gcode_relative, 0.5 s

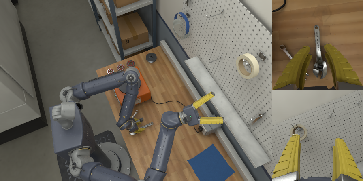R 776 -265 775, 90 -13 41, 10 -86 -50, 99. L 450 12 41, 50 6 -87, 12 -99 0, 42. Camera 365 -589 1739, 7 48 -88, 96 -28 -7

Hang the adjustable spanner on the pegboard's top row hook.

T1 G91 G1 X0.0 Y0.0 Z0.0 A0.0 B0.0 C0.0 S98.8
T2 G91 G1 X0.4 Y0.7 Z-10.5 A0.0 B0.0 C-1.3 S40.6
